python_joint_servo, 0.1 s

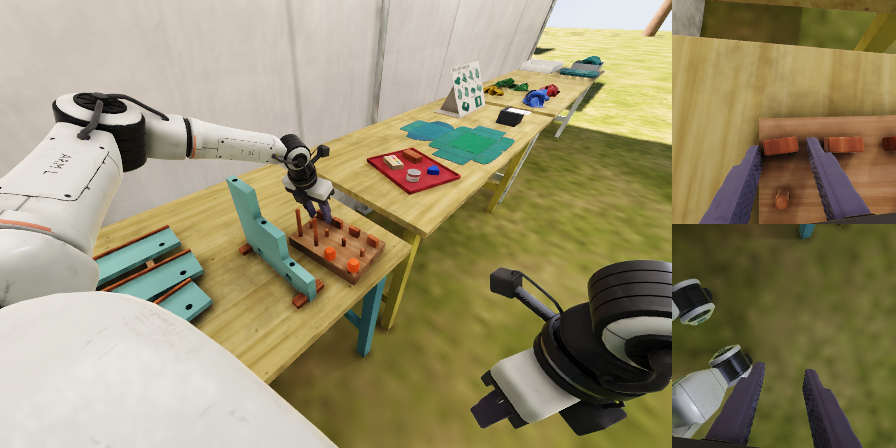R joints 97 32 -99 123 -88 83 39, 339 -91 108, 0 -1 -100, 79 -62 0, 41. L joints 102 57 -123 81 -90 51 30, 590 415 54, 34 2 -94, 6 -100 0, 48. Torso joints 352. Base. Head 34 41. Camera 140 48 529, 62 43 -66, 57 -82 0
right.servo_j([1.685, 0.553, -1.722, 2.146, -1.536, 1.448, 0.678])
right.gripper.move(0.041)
left.servo_j([1.777, 0.989, -2.147, 1.421, -1.571, 0.882, 0.519])
left.gripper.move(0.048)
torso.move(0.352)
base.move(0.000, 0.000, 0.000)
head.move(0.602, 0.720)

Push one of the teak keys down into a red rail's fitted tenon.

left.servo_j([1.779, 0.990, -2.146, 1.422, -1.571, 0.884, 0.517])
left.gripper.move(0.008)
head.move(0.599, 0.720)
